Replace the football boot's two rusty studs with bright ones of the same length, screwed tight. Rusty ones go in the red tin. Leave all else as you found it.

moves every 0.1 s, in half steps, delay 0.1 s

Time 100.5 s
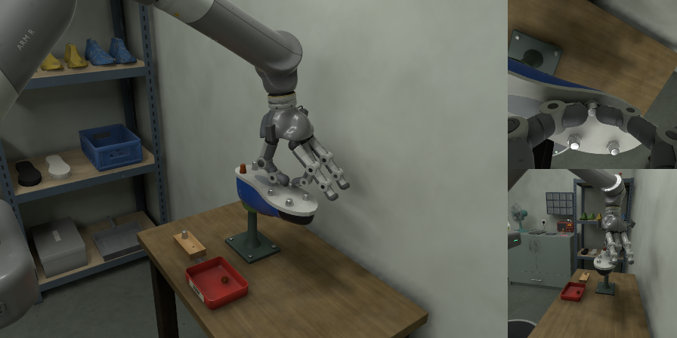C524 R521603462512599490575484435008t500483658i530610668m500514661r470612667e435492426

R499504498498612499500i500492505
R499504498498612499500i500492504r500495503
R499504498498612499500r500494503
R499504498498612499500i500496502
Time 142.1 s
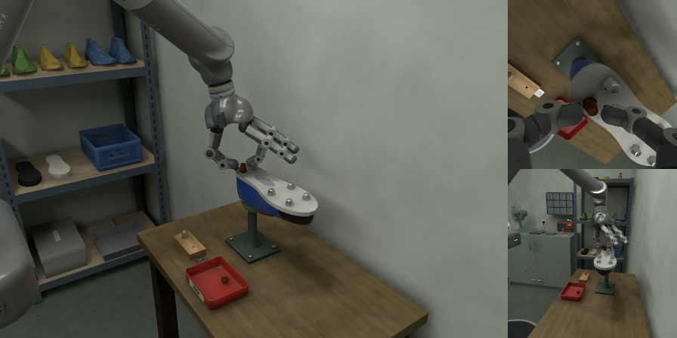C524 R494601482524597493592475471018t500478658i530624657m500520660r470624657e417483425

R501500502498612499500
R502500501498612499500
R502502501498612499500
R500502500500582500500
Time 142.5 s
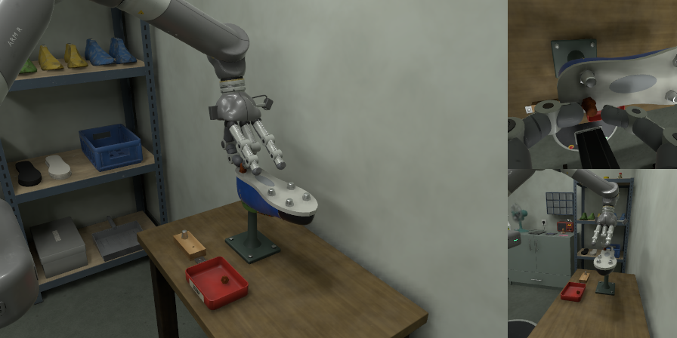C524 R494601482508597475528474407018t500478658i530624657m500520660r470624657e418497441

R500500500500534500500
R501498498500506500500
hold
hold
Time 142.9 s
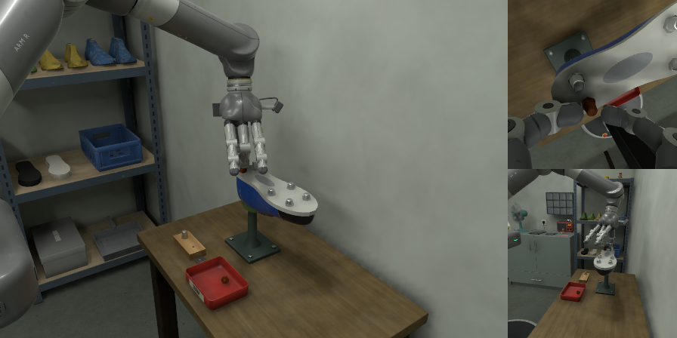C524 R494601482504597474512474404018t500478658i530624657m500520660r470624657e419499442

hold
Rt500505499m500495500
hold
Rt500505500m500495500
Rt500501500m500495500
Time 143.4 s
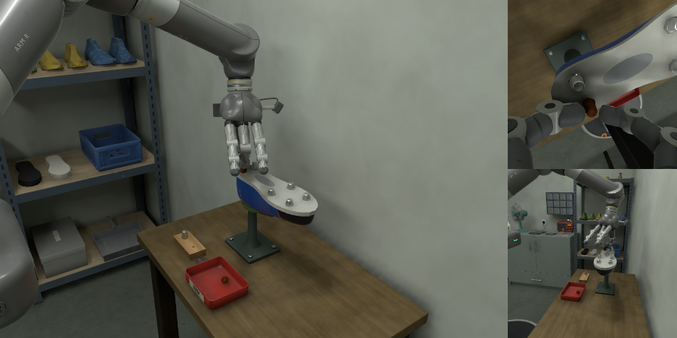C524 R494601482504597474513474404012t500481658i530624657m500516660r470624657e419499442

Rt500501499m500496498
Rt500508494i500495504m500485491r500495505
Rt500515490i500493506m500477484r500493506
R500500500500494500500t500517489i500492506m500475482r500493506
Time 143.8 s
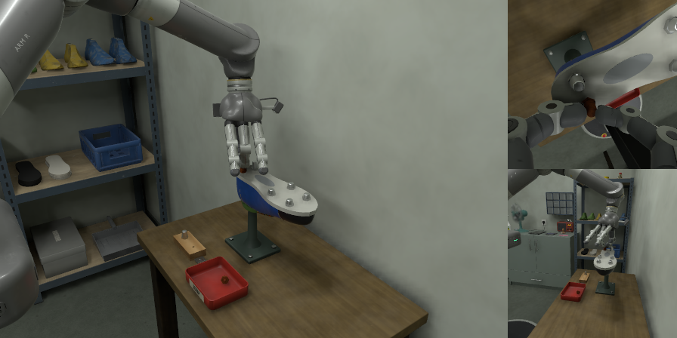C524 R494601482504597474513474404008t500482658i530620660m500513659r470621661e419499442

R498500499499454502500t500519489i500492506m500474483r500492506
R498500499499412502500i500492506m500473483r500492506
R499500498500394500500i500492505r500492506
R499502498500392500500i500492505m500473482r500492505
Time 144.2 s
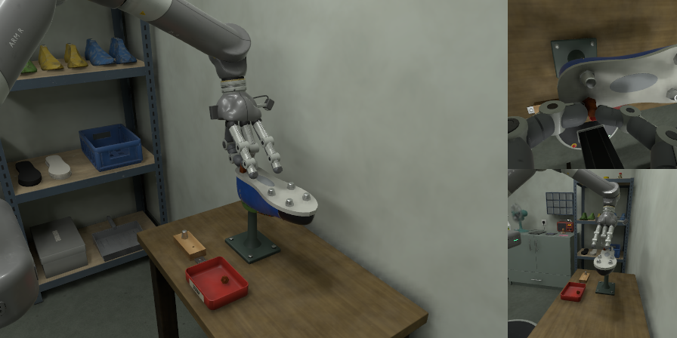C524 R494601482514597479553474419007t500482658i530612667m500513659r470612667e417495439

R499502498500392500500t500519488i500492505r500492505
R499502498500392500500i500492505
R499502498500396500500i500492504r500494503
R499502498500402500500i500492504
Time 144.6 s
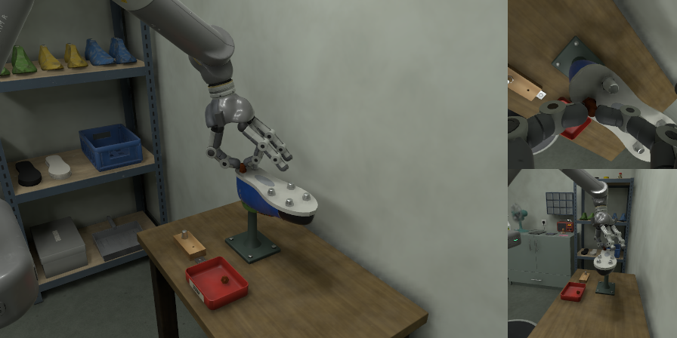C524 R494601482526597499596474494007t500483658i530601673m500513660r470603673e417482424

R499502498500410500500
R499502498500416500500i500496502r500496502
R501502498500420500500
R501502498500422500500
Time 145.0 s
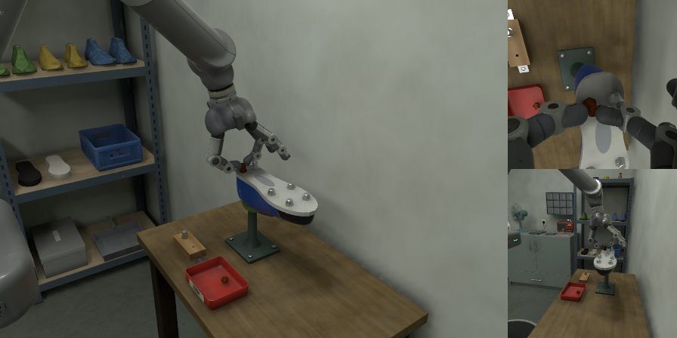C524 R494601483521597515580474555007t500483658i530595676m500513660r470598675e424478412

R501502498500424500500t500518487r500497501
R501502498500424500500
R501502498500424500500
R500502500502424501500
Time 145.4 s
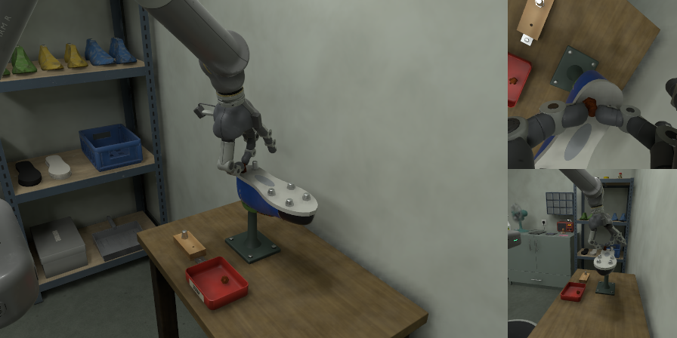C524 R494601483512597523542474587007t500483658i530595676m500513660r470595676e430479406

R500502500501422502500
R500502500499420502500
R498502499500418500500
R498502499502414501500
